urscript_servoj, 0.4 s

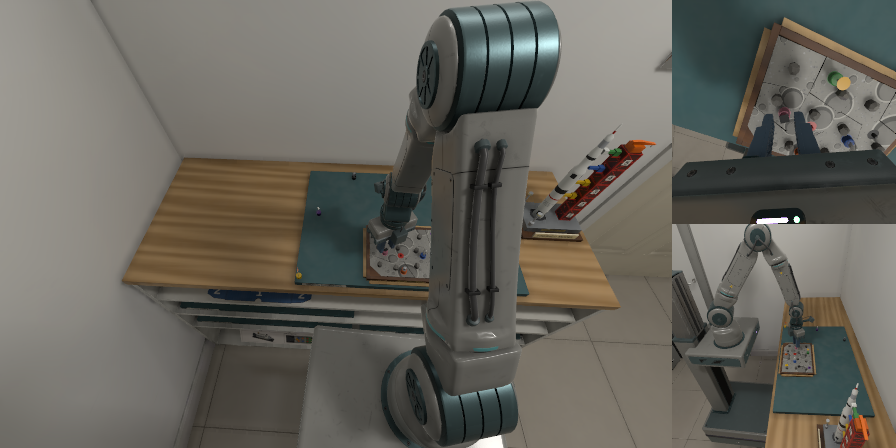R joints -15 30 -6 133 11 18 -30, 418 65 70, 0 1 -100, 50 -87 -1, 24. Torso joints 535. Base. Camera -4 158 756, 57 6 -82, 10 -99 0
servoj([-0.2644, 0.5233, -0.1024, 2.3144, 0.1903, 0.3129, -0.5279])
rq_move(200)
set_torso([0.535])
set_base([0.000, 0.000, 0.0000])

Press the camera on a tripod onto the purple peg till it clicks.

servoj([-0.4139, 0.5071, -0.1732, 2.2006, 0.1936, 0.4547, -0.3320])
